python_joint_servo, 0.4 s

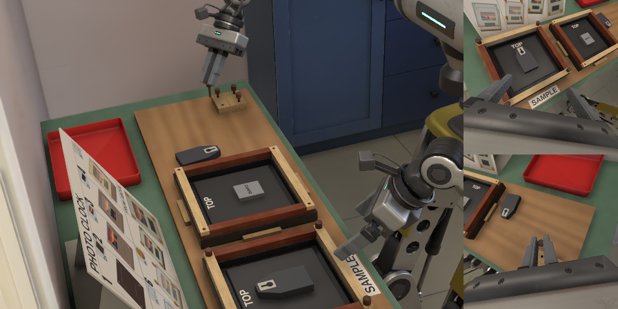R joints 97 100 -113 104 -70 41 -40, 405 -453 113, 54 32 -78, 51 -86 0, 12. L joints 10 73 -19 134 -109 55 2, 388 213 143, 45 -46 -77, -71 -71 0, 110. Torso joints 435. Base. Camera 872 1083 955, -26 -79 -55, -93 36 -8
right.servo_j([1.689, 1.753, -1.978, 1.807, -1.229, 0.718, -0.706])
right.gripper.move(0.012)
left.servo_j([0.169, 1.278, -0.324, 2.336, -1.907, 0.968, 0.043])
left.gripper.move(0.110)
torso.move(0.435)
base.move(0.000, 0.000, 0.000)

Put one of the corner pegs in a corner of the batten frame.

right.servo_j([1.652, 1.612, -1.905, 1.909, -1.353, 0.703, -0.487])
right.gripper.move(0.000)
